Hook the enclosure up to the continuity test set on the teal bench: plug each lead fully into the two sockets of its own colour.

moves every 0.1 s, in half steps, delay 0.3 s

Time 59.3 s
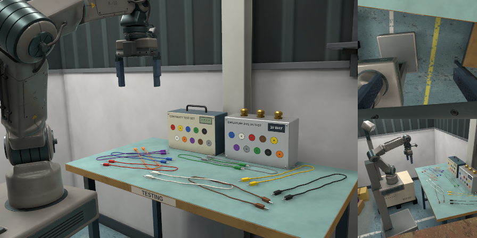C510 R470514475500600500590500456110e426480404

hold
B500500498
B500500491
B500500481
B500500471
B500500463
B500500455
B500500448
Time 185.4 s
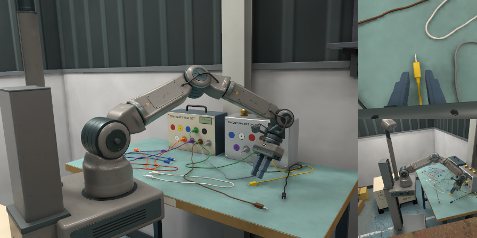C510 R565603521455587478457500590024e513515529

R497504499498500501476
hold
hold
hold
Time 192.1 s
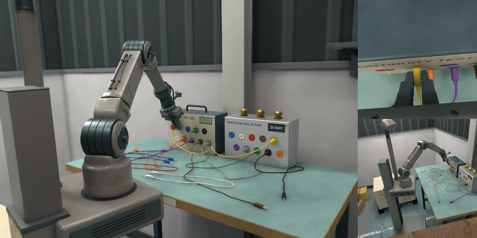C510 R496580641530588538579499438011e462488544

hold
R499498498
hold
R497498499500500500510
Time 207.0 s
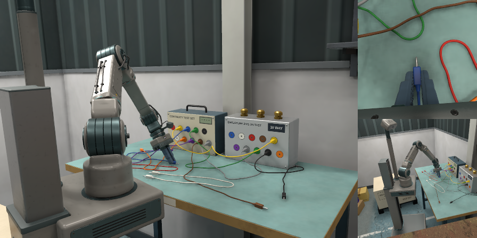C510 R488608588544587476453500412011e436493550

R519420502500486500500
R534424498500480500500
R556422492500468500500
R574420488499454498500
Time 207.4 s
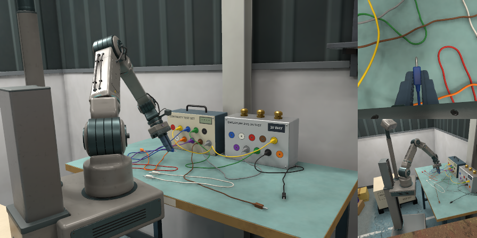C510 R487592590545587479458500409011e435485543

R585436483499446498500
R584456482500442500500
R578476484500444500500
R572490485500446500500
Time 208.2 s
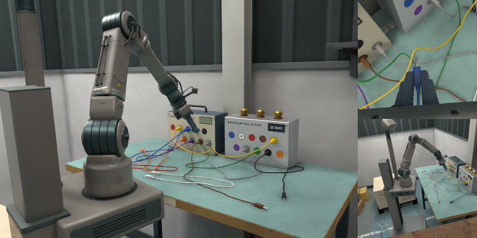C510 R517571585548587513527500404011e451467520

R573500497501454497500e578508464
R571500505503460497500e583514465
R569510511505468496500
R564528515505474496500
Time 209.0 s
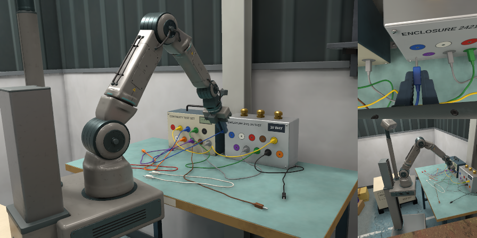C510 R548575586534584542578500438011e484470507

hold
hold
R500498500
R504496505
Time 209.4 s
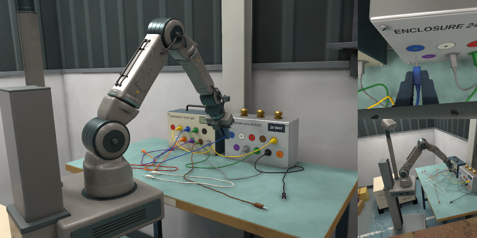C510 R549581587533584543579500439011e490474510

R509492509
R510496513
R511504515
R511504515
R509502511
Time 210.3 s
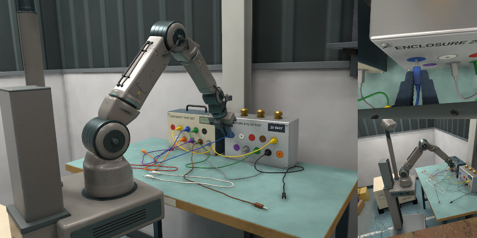C510 R552580591533584543579500439011e491477512

R509498509
R515498518
R520498524
R520498524
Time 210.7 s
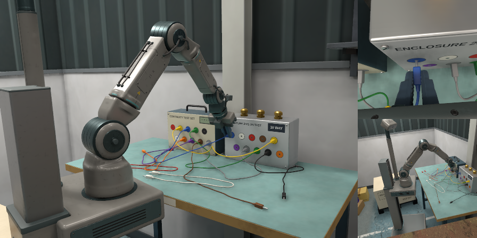C510 R552580591533584542579500439011e492477512

R521498526
hold
hold
R523498527
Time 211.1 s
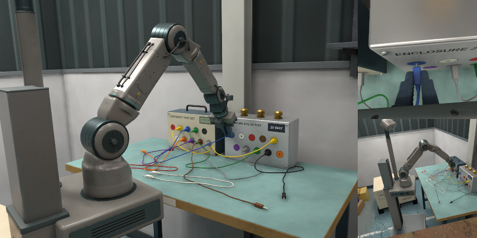C510 R553580592533585541579500438011e493478513

R525498530
hold
R525498530506498495500
hold
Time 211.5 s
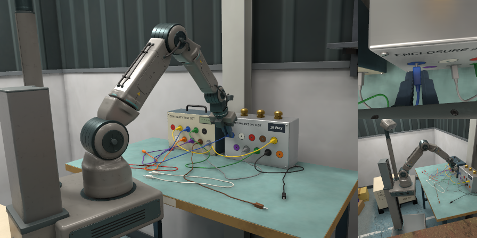C510 R553580592532586540579500438011e493479513

hold
R509496509
R500496500
R499496498
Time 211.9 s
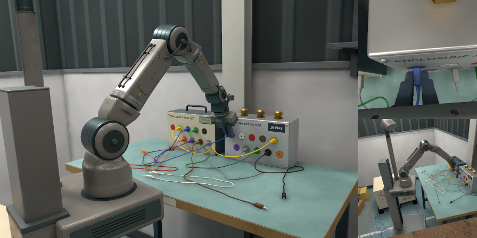C510 R554581594532586540579500439011e494479514

hold
hold
R500496500502500499510
R501496502
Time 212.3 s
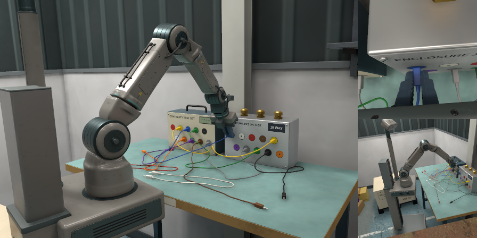C510 R554581594533585542579500439011e493478513

hold
hold
hold
hold
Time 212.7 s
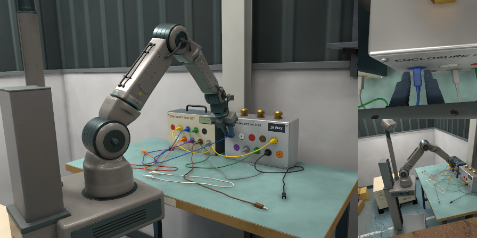C510 R554580594533584543579500439021e493478513

hold
R497500497495500504500
R495500494492500506479
R496500495
hold
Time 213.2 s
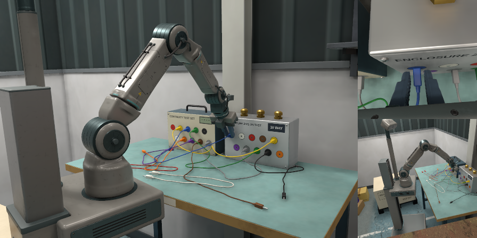C510 R554580594533584542579500439021e493478513

hold
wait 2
R502500504
R507500510
R511500515
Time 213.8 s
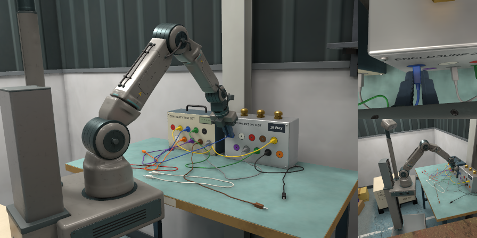C510 R554580593531586540579500439011e493478513

R515500518
R515500518502498499500
hold
R515500518
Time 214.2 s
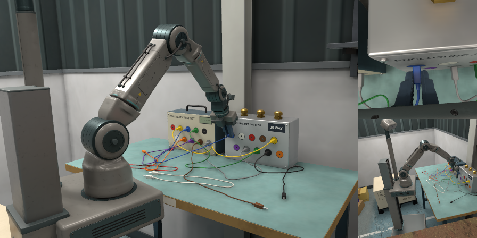C510 R554580593530587538579500438011e494479514

hold
R514500516
R506500508
R500498500
R499498498
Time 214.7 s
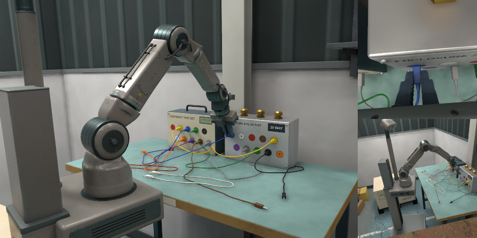C510 R554580593529588538579500439011e494479514

hold
hold
R500496500502500499510
R500496500502500499509
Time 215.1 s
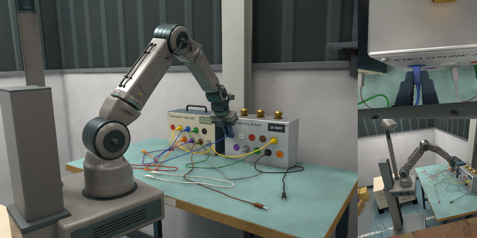C510 R554580593530587539579500439011e494478513

R500500500500500500500
hold
hold
hold
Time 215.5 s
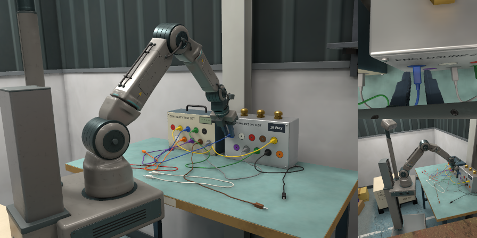C510 R554580593531586540579500439020e493478512

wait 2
R492476488
R486454474500506500504
R490452454500524500500
R501464440500540500500
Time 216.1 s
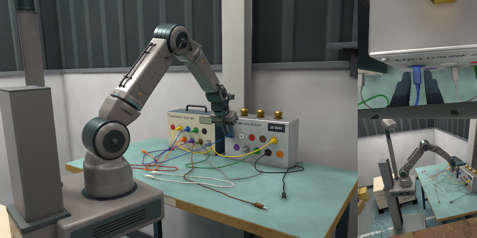C510 R554580593531587540579500439020e494478513

R512480435498552501500
R520494434498556501500
R526500436499558498500
R529500434499560498500
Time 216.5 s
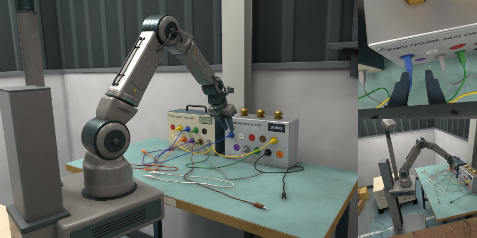C510 R552571584537586535568500427024e484471509

R530500431498560501500
R530500431498560501500
R530502431500560500500
R528500432499558498500
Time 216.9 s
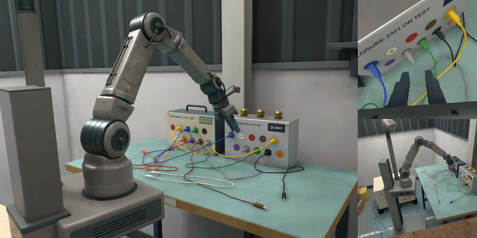C510 R558570570548586516530500405024e474470515

R528500432499558498500
R528500432500560500500
R528500432498560501500e524522520
R528500430498558501500e530524517
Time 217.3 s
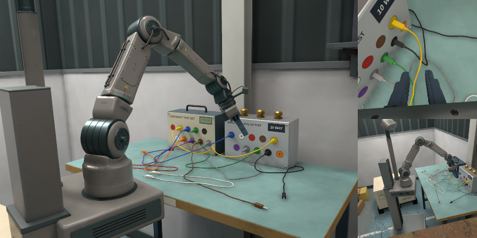C510 R565570555550587493486500401024e472472522

R526500431500558500500e532528516
R525502434500558500500
R525502434500558500500
R525504434500560500500
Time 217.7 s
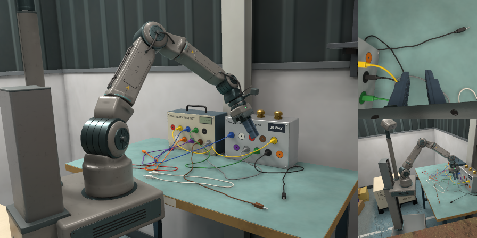C510 R571570540541587472444500417024e476477527

R523506435500560500500
R522510437500558500500
R521516440500558500500
R520522443500558500500
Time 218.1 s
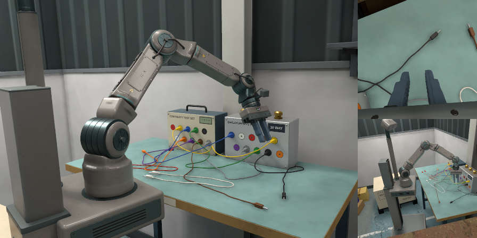C510 R577570525525587457413500450024e485485530

R517532446498554501500
R515542451498550501500
R512556455500548500500
R510566458502542499500
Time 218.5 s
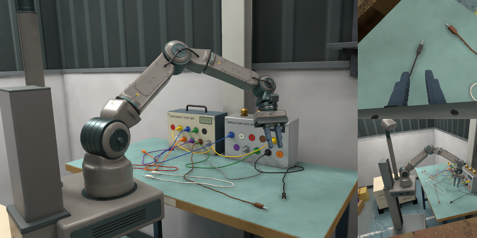C510 R582574512504587451400500493024e498495529

R502562466500528500500
R497550475500516500500
R496528486
hold
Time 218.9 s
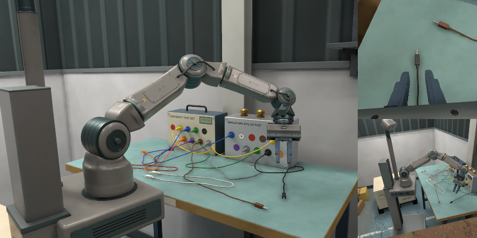C510 R585585502485587452404500529024e511507526

hold
hold
R497520493
R493542485
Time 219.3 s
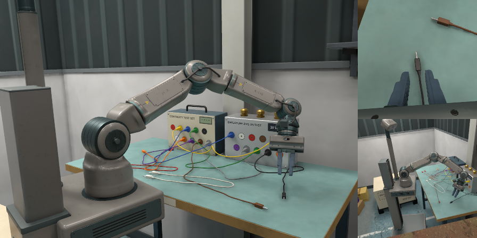C510 R585592499482587454407500536024e513511525

R490556478
R489558476
R490550478
R493538484
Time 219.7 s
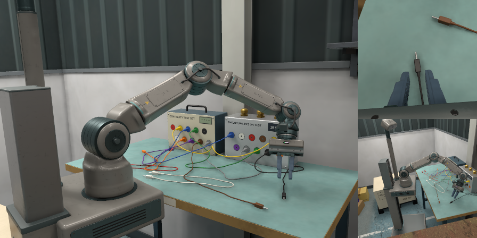C510 R584597497482587453407500536024e514512526

R496522491
hold
hold
R500504500500500500476
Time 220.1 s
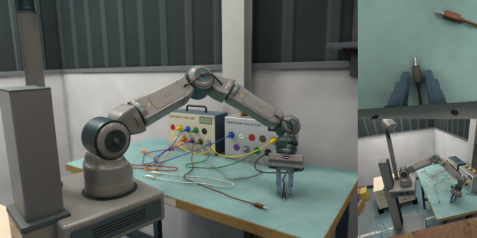C510 R582608493482587453407500536024e516516526

hold
hold
hold
hold
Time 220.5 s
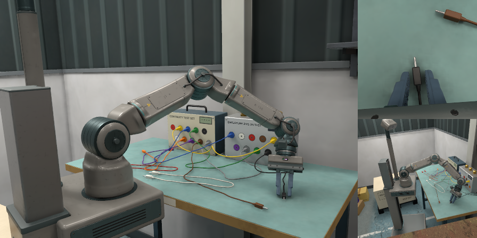C510 R582608493482587453407500536016e516516526

hold
R504478509500498500500
R508448523500496500500
R504418533500486500500
R497402537500474500500
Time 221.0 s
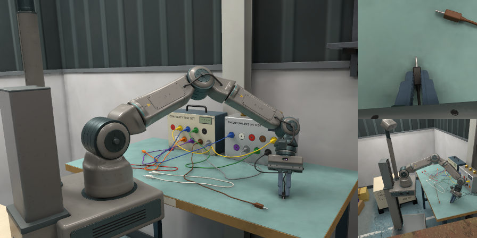C510 R582608493482587453407500536011e516516526

R485392544500460500500
R475394551498448501500
R466412560498440501500
R459434569500440500500
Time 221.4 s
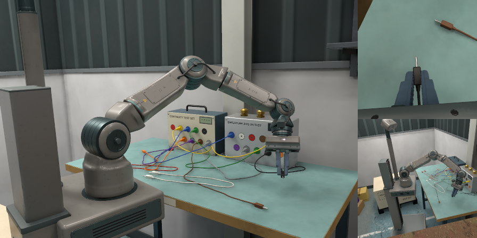C510 R582589500490587452402500521011e510507527

R453454576500440500500
R449470580500440500500
R446486584500440500500
R442496586500440500500
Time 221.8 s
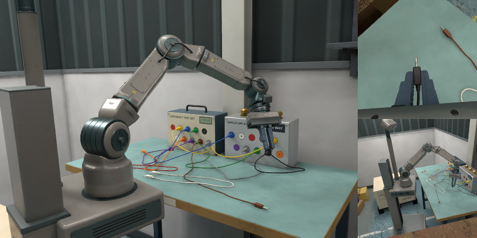C510 R574572514512587452403500477011e490488530

R441500588500440500500
R440500591500440500500
R438500592500438500500
R438500590500438500500
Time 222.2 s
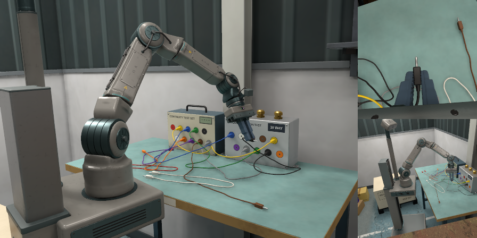C510 R561569532532587462423500436011e472477528

R438500590501440502500
R438500592501440502500
R437500593500440500500
R436500591500440500500
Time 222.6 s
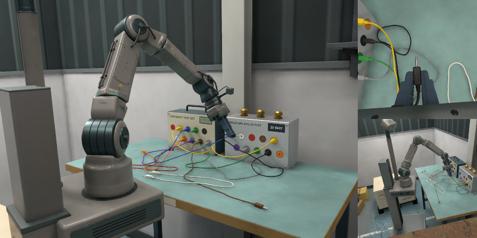C510 R547569551546586480461500408011e460471524

R437500593501440502500
R441500593501438502500
R446500593500438500500
R454502596502440499500
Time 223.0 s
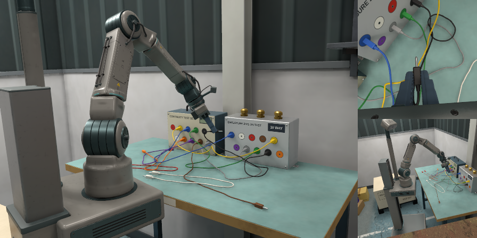C510 R533569571550586503506500400011e454467520

R470502597503440501500
R485506597501440502500
R499522590501446502500
R507538578501458502500
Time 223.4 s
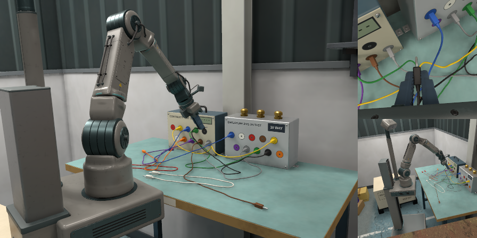C510 R521570592544586525550500414011e455467519

R508546547501476502500
R507542516
R503526501502498499500
hold
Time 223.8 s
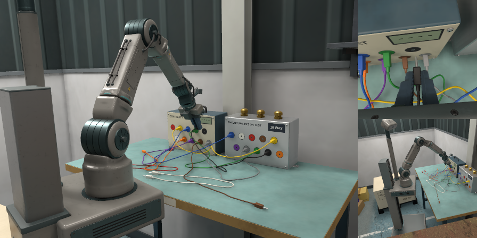C510 R520575611531587538578500437011e468472524

hold
hold
R503498503
R505498506
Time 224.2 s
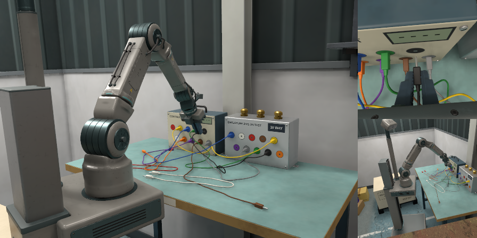C510 R521580611531586540579500439011e471476527

R509502511
R513506514
R512504512
R509500511
hold
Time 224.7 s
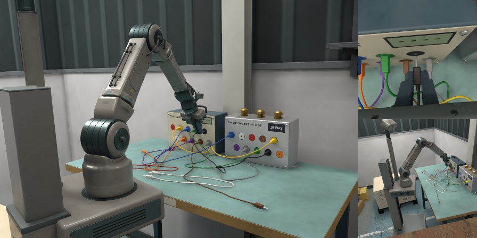C510 R522580613531587540579500439011e472476527

hold
hold
R509500509
R515500518
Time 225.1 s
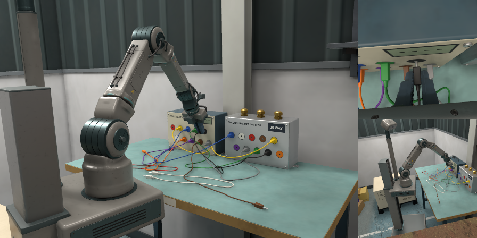C510 R523580615531587540579500439011e474478529

R518500520
R518500520
hold
R514500516
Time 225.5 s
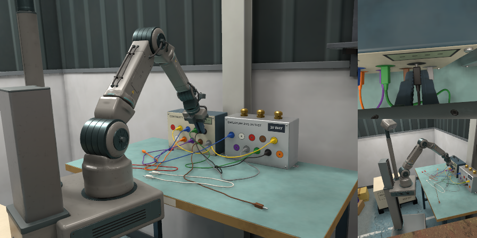C510 R524580616530587539579500439011e475479530

hold
hold
R505500506
R499498498
R497498497
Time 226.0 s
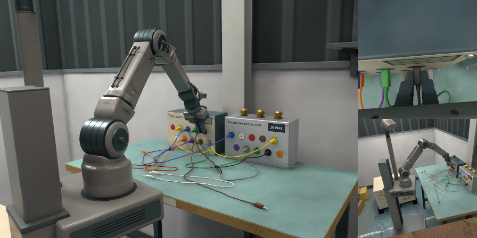C510 R525580617530587538579500438011e475480530

hold
hold
R499498498500500500510
R502498499500500500509
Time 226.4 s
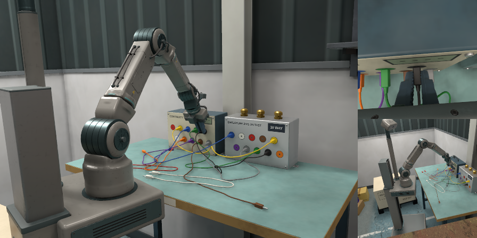C510 R525580617531587540579500439011e475479530

hold
R500500500
hold
hold
hold
